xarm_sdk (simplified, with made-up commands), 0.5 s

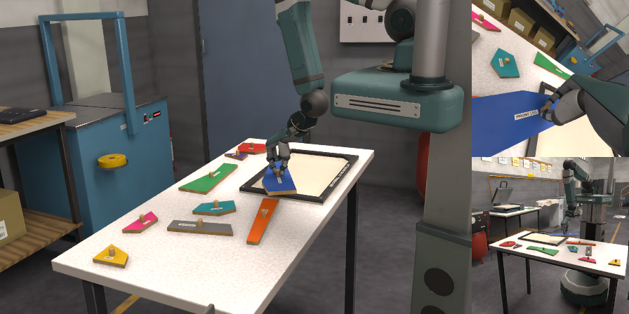R 420 35 894, -1 4 -100, 100 0 -1, 1, tips 15 36 124, 16 59 125, 6 45 63. Base. Camera -429 985 1369, 70 -64 -32, -69 -72 -5
arm.set_servo_cartesian([420.2, 34.8, 894.0, -179.5, -2.1, 89.8])
arm.set_gripper_position(11)
arm.move_thumb(15.3, 35.7, 124.1)
arm.move_index(16.3, 59.0, 125.4)
arm.move_middle(6.5, 44.9, 63.0)
base.move(0.0, 0.0, 0.0)

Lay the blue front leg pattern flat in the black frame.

arm.set_servo_cartesian([411.0, -102.0, 886.4, -179.5, -2.0, 68.5])
arm.set_gripper_position(1)
arm.move_thumb(18.3, 45.7, 121.1)
arm.move_index(17.6, 49.5, 122.3)
arm.move_middle(6.5, 44.9, 62.8)
